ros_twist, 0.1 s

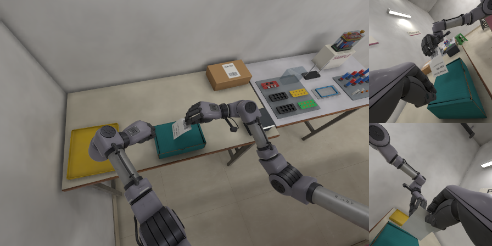R 655 2 1011, 29 74 -61, 22 57 79, 0, tips 15 43 124, 21 53 125, 5 53 125, -11 49 120, -29 51 109. L 701 161 953, 11 -38 -92, -14 91 -40, 0, tips 15 -41 124, 21 -52 125, 5 -50 125, -11 -51 122, -29 -52 109. Base. Camera 386 223 1634, 39 -29 -88, -51 -86 5

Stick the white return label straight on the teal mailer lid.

right_twist: {linear: {x: 0.036, y: 0.060, z: 0.000}, angular: {x: -0.02, y: -0.01, z: 0.21}}
right_gripper: {position: 0.000}
right_thumb: {thumb_x: 0.000, thumb_y: 0.000, thumb_z: 0.000}
right_index: {index_x: 0.000, index_y: 0.000, index_z: 0.000}
right_middle: {middle_x: 0.000, middle_y: 0.000, middle_z: 0.000}
right_ring: {ring_x: 0.000, ring_y: 0.000, ring_z: 0.000}
right_little: {little_x: 0.000, little_y: 0.000, little_z: 0.000}
left_twist: {linear: {x: 0.000, y: 0.000, z: 0.000}, angular: {x: 0.00, y: 0.00, z: 0.00}}
left_gripper: {position: 0.000}
left_thumb: {thumb_x: 0.000, thumb_y: 0.000, thumb_z: 0.000}
left_index: {index_x: 0.000, index_y: 0.000, index_z: 0.000}
left_middle: {middle_x: 0.000, middle_y: 0.000, middle_z: 0.000}
left_ring: {ring_x: 0.000, ring_y: 0.000, ring_z: 0.000}
left_little: {little_x: 0.000, little_y: 0.000, little_z: 0.000}
cmd_vel: {linear: {x: 0.000, y: 0.000}, angular: {z: 0.00}}
